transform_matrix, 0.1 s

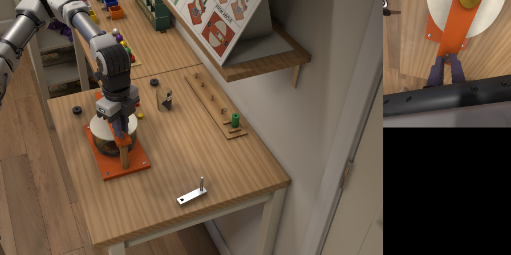R 564 -96 156, 0 0 -100, 86 51 0, 14. Base. Camera 344 -1037 1028, 30 68 -67, 92 -40 2
matrix: -0.511 0.860 0.003 0.564 0.860 0.511 -0.004 -0.096 -0.005 0.000 -1.000 0.156; gripper: 0.014
base: 0.000 0.000 0.000

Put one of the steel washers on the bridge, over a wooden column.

matrix: -0.510 0.860 0.003 0.564 0.860 0.510 -0.004 -0.096 -0.005 0.001 -1.000 0.148; gripper: 0.010
